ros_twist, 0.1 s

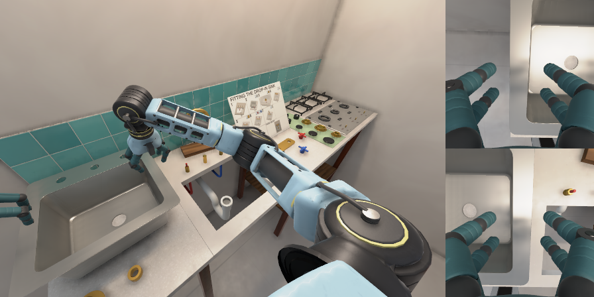R 576 -118 1088, 27 0 -96, 0 -100 0, 56, tips 19 -36 131, 19 36 131, -19 36 131, -19 -36 131. L 578 218 1087, 27 0 -96, 0 -100 0, 57, tips 19 37 131, 19 -36 131, -19 -36 131, -19 36 131. Base. Head -40 39. Camera 121 -49 1459, 60 -50 -63, -64 -77 1

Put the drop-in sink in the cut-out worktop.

right_twist: {linear: {x: 0.000, y: 0.000, z: 0.000}, angular: {x: 0.00, y: 0.00, z: 0.00}}
right_gripper: {position: 0.057}
right_thumb: {thumb_x: 0.000, thumb_y: 0.000, thumb_z: 0.000}
right_index: {index_x: 0.000, index_y: 0.000, index_z: 0.000}
right_middle: {middle_x: 0.000, middle_y: 0.000, middle_z: 0.000}
right_ring: {ring_x: 0.000, ring_y: 0.000, ring_z: 0.000}
left_twist: {linear: {x: 0.004, y: 0.001, z: 0.001}, angular: {x: 0.02, y: -0.03, z: 0.00}}
left_gripper: {position: 0.057}
left_thumb: {thumb_x: 0.000, thumb_y: 0.000, thumb_z: 0.000}
left_index: {index_x: 0.000, index_y: 0.000, index_z: 0.000}
left_middle: {middle_x: 0.000, middle_y: 0.000, middle_z: 0.000}
left_ring: {ring_x: 0.000, ring_y: 0.000, ring_z: 0.000}
cmd_vel: {linear: {x: 0.007, y: 0.054}, angular: {z: -0.09}}
head: {pan: 0.00, tilt: 0.00}
